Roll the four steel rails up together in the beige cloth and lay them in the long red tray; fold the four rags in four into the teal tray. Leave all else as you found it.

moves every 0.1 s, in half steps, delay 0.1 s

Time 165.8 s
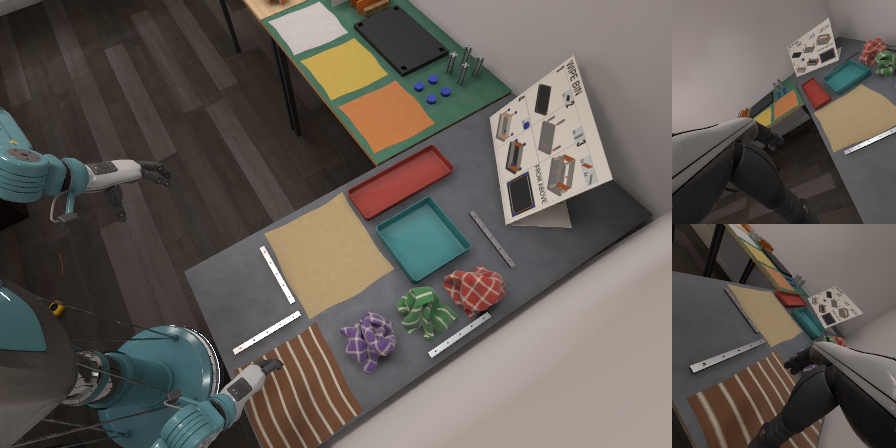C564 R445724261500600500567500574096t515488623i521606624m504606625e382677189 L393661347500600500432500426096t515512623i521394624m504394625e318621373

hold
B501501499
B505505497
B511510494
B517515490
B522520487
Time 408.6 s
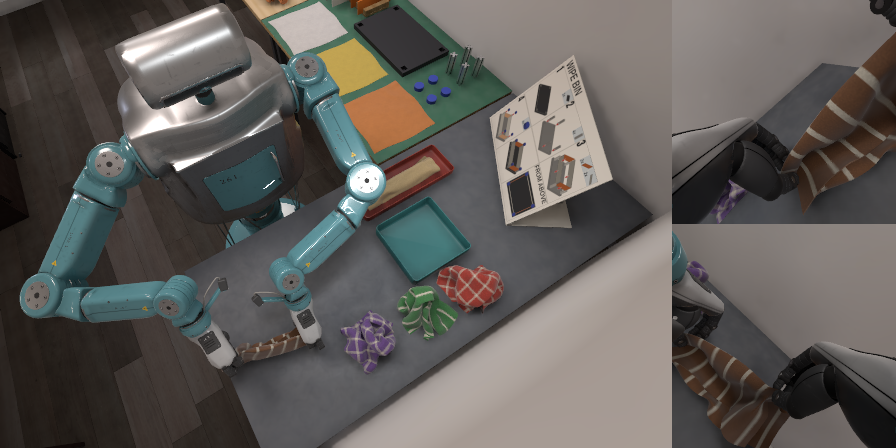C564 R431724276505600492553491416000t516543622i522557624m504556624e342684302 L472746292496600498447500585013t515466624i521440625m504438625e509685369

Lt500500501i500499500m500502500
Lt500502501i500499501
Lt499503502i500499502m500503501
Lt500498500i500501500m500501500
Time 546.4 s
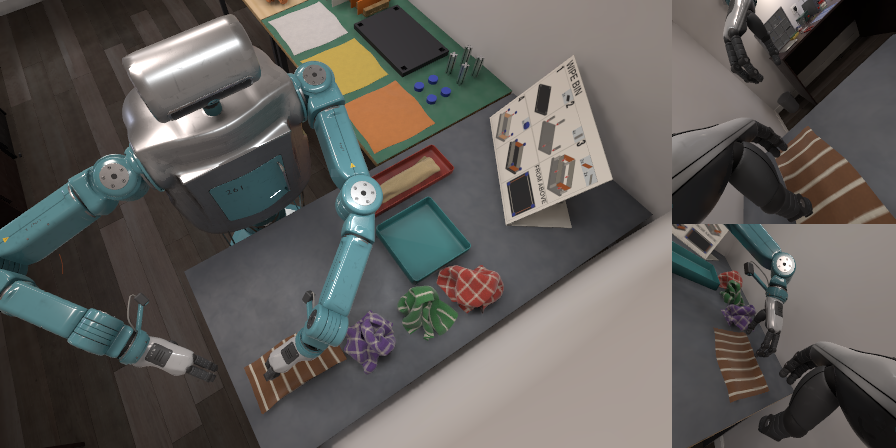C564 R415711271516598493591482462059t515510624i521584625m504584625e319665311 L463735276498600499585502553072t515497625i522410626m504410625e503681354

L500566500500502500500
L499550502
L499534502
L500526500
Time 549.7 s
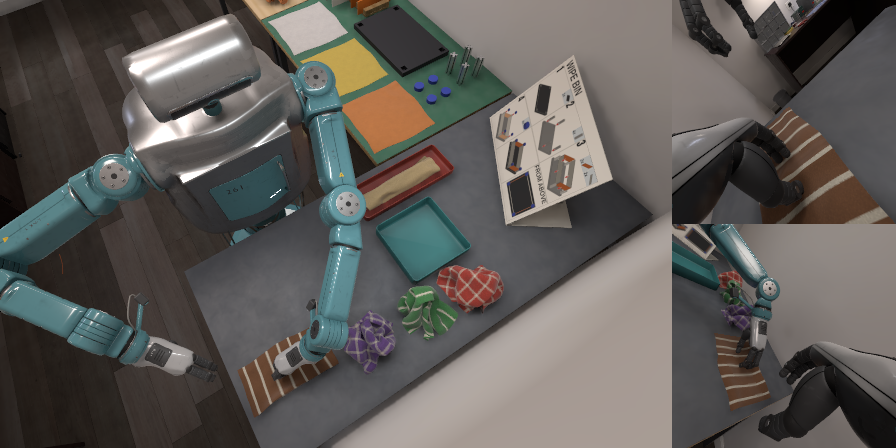C564 R415711271516598493591482462059t515510624i521584625m504584625e319665311 L462750275498600499586503552046t515482624i521421626m504421625e495686354

Lt500512500i500499500
L500500500t500509500i500501500
hold
Lt501502500
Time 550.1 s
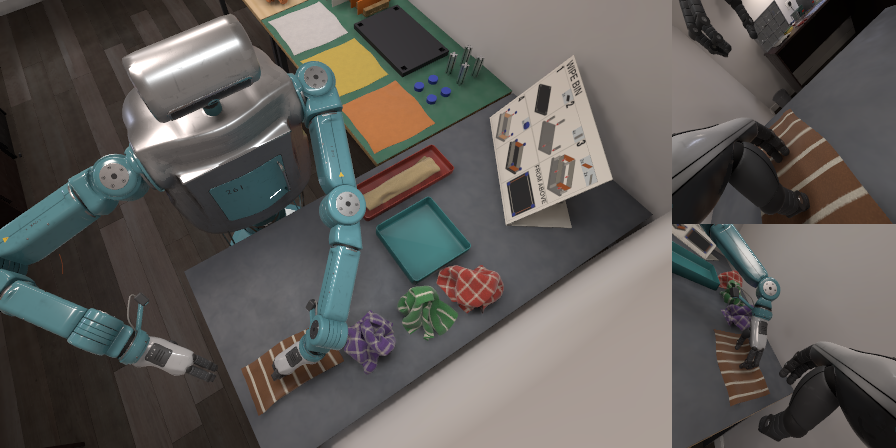C564 R415711271516598493591482462059t515510624i521584625m504584625e319665311 L462750275498600499586502552058t515493624i521421626m504421625e495686354

Lt501498500
Lt501497500
Lt501495500
Lt501495500
Lt500494500
Lt500495500
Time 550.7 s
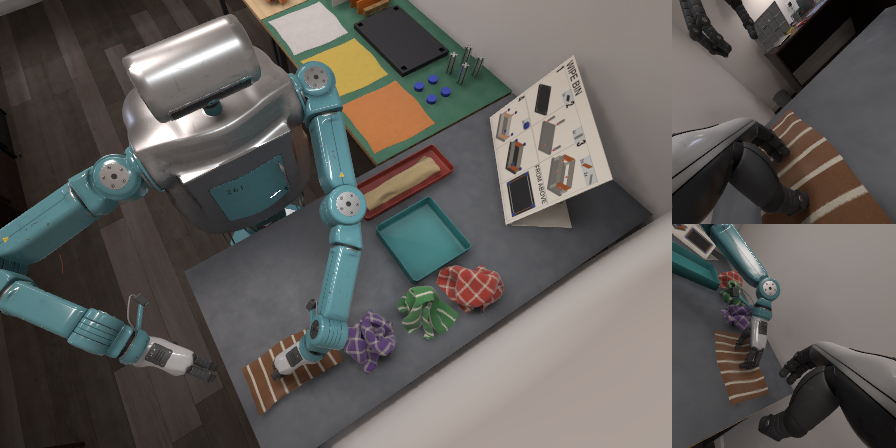C564 R415711271516598493591482462059t515510624i521584625m504584625e319665311 L462750275498600499586502552053t516488624i521421626m504421625e495686354

Lt500495500
hold
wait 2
L500494500t499500500i500499500m500499500
L500486500501500498500t499502500i500498500m500498500
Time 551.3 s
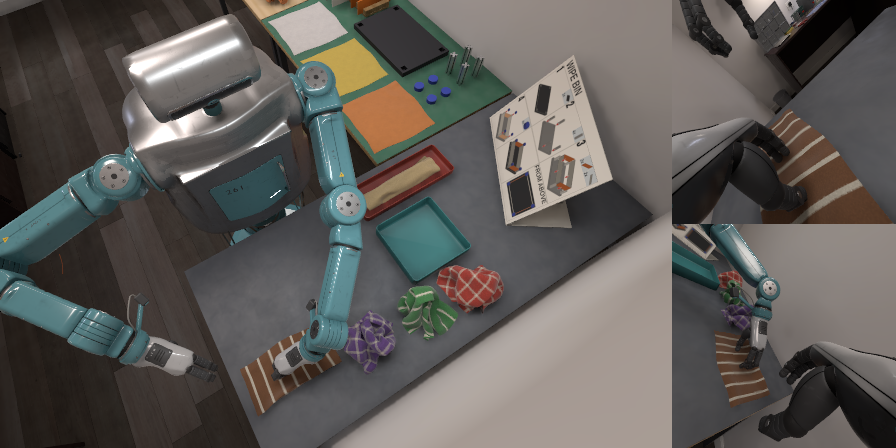C564 R415711271516598493591482462059t515510624i521584625m504584625e319665311 L462750275498600499586502552049t516484624i521421626m504421625e496686354

L498488499t500507500i500494500m500494500
L496494500t500503500i500498500m500498500
L496498500t500507500i500494500m500494500
L496500500t500503500i500499500m500498500
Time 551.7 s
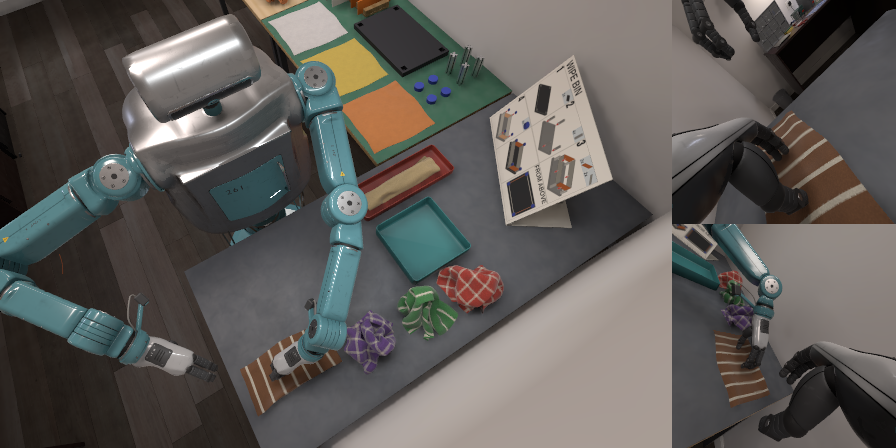C564 R415711271516598493591482462059t515510624i521584625m504584625e319665311 L461748275499600499586501552057t515488624i521417626m504417625e496685354

L496500500t500508500i500493500m500493500
L494500501t500503500i500498500m500498500
L494500501t500507500i500493500m500493500
L496500500t500503500i500497500m500497500
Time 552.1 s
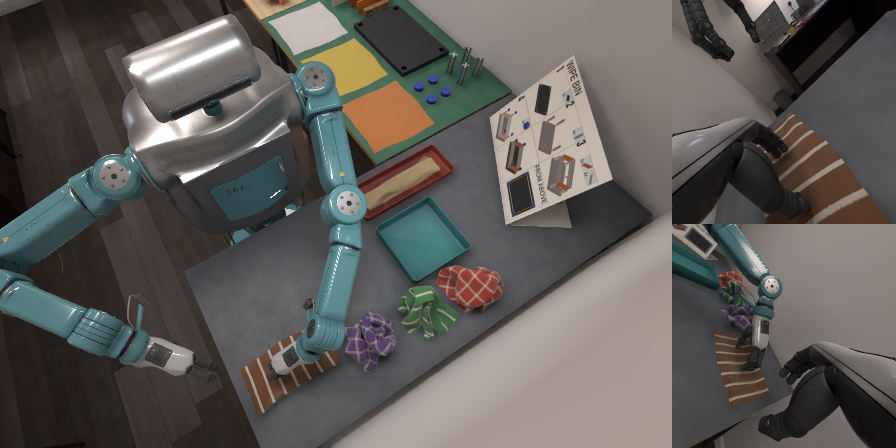C564 R415711271516598493591482462059t515510624i521584625m504584625e319665311 L460748276499600499586501552068t515494625i521412626m504412625e496685354

L496500500t500507500i500493500m500493500
L496502500m500496500
L497508501
L497514501
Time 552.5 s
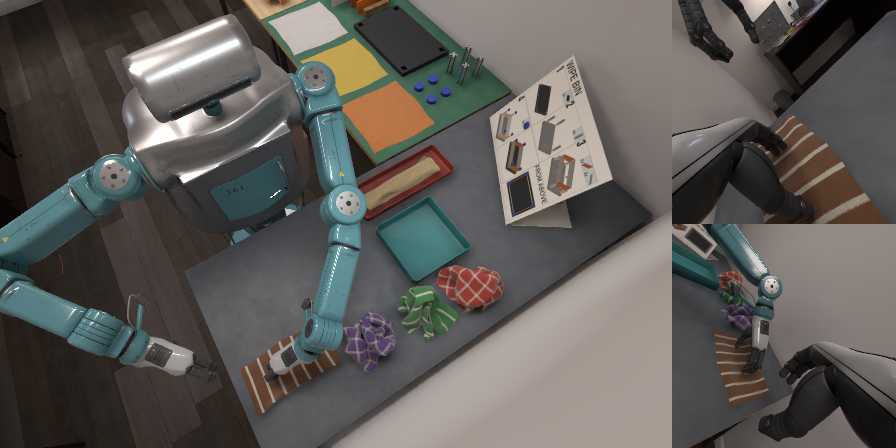C564 R415711271516598493591482462059t515510624i521584625m504584625e319665311 L460748275499600499586501552082t515501625i521405626m504405626e495686354

L500518500
L500516500
L500510500i500499500
Lt500494501i500502500m500501500
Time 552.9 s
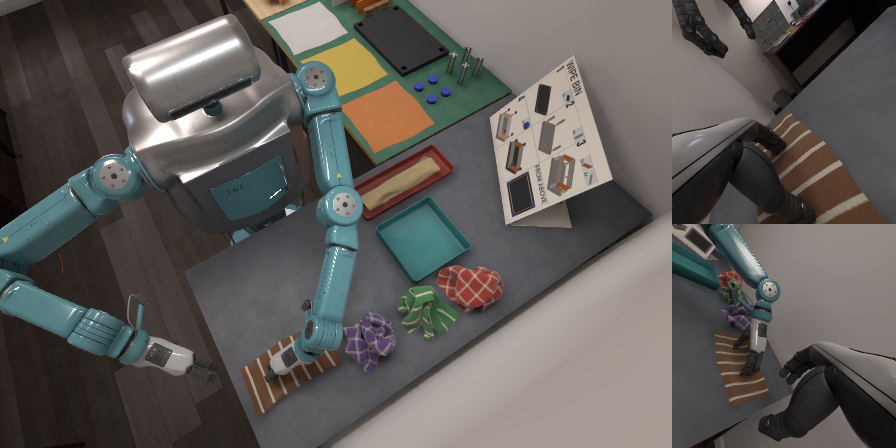C564 R415711271516598493591482462059t515510624i521584625m504584625e319664311 L459750275499600499586502552083t515503624i521404626m504405625e493686354

Lt500491501i500504500m500502500
hold
L501510503t500493501
Lm500502500
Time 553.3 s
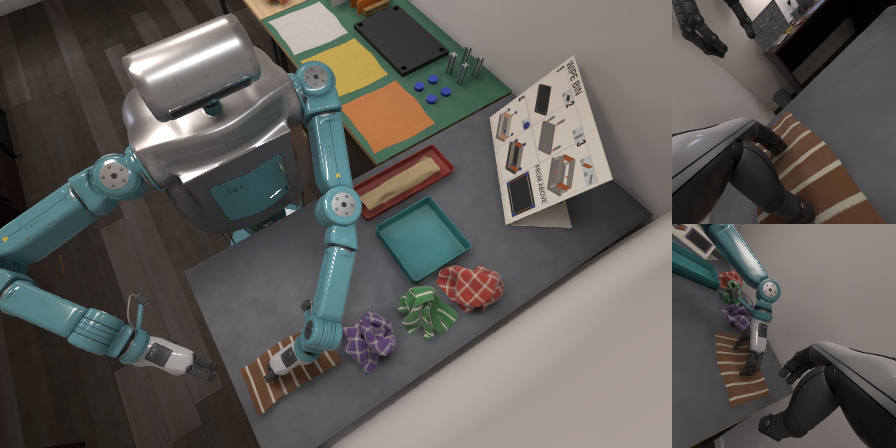C564 R415711271516598493591482462059t515510624i521584625m504584625e319665311 L459750275499600499586501552079t515501625i521407626m504406625e493686354

Lt501493500i500502500m500503500
Lt501488500i500505500m500504500
Lt501480500i500509501m500507500
Lt502475499i500514500m500509500
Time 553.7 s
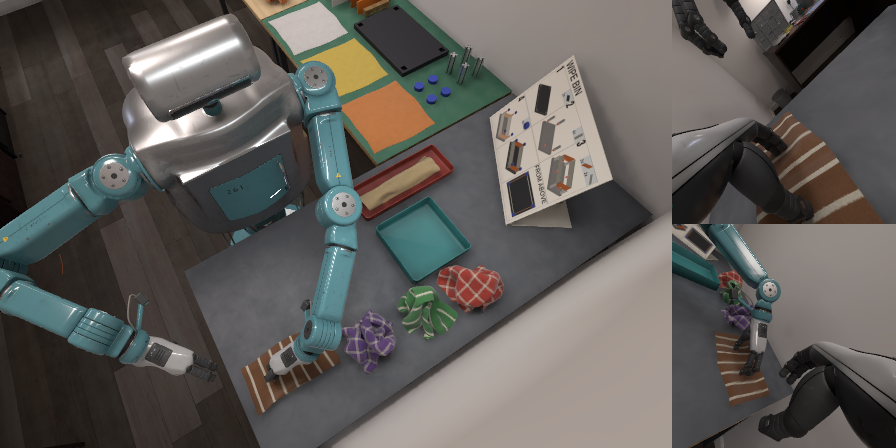C564 R415711271516598493591482462059t515510624i521584625m504584625e319665311 L459750275499600499586501552072t514496625i521410626m504409625e493686354

Lt502477498i500513499m500509499
Lt502486498m500508500
Lt501495499m500505500
Lt500506501i500499500m500500501
